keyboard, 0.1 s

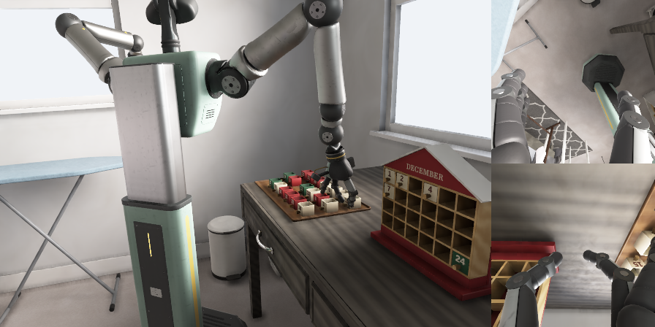R 308 402 1047, 23 97 6, -33 2 94, 29, tips 0 -25 145, 23 102 130, 0 22 146, -23 102 130. L -518 106 1680, 0 100 0, 91 0 -41, 126, tips 0 76 145, 23 -74 147, 0 -74 147, -23 -74 147. Base. Camera 1303, -1 24 97, 100 5 0

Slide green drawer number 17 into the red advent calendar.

R> a10 f4 w21 e1 j1
